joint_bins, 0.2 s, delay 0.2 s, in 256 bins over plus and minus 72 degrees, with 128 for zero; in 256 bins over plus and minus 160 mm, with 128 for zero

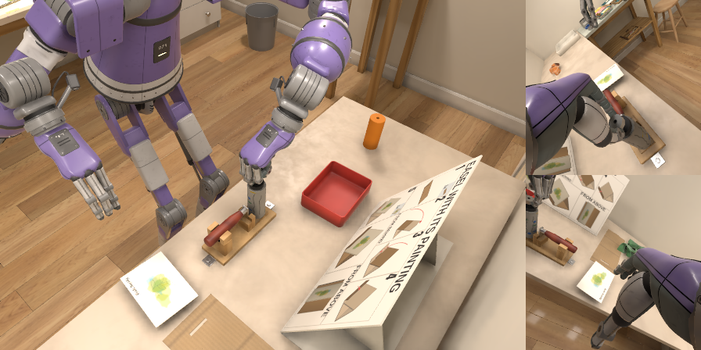R joints 0 44 48 144 62 -96 14, 317 -365 208, 0 0 -100, 100 0 0, 96, tips 15 -12 123, 21 106 124, 4 106 125, -13 107 122. L joints 109 18 -98 84 110 -50 -41, 474 -87 147, 0 0 -100, 12 99 0, 9, tips 15 -29 124, 15 -63 125, 7 -44 71, -10 -40 63. Torso joints 453. Base. Camera 887 -520 803, -46 50 -74, 72 69 2

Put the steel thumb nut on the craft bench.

128 128 128 128 128 128 128 255 128 128 128 128 128 128 128 128 128 128 128 128 139 128 113 139 111 145 171 0 128 128 128 128 128 128 128 128 127 128 128 127 128 128 128 128
